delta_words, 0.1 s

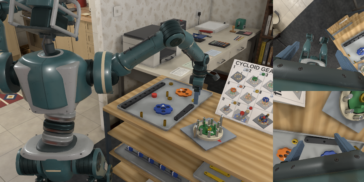R 304 681 1193, 0 100 -1, -32 -1 -95, 92. L -375 409 1346, 0 100 0, 100 0 -2, 110. Base. Camera 780, -1 47 88, 100 1 0

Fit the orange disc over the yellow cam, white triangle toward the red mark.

R left 8 down 7 away 63 tipaway 1 cw 7 open 18 L right 0 tipaway 0 B500500500
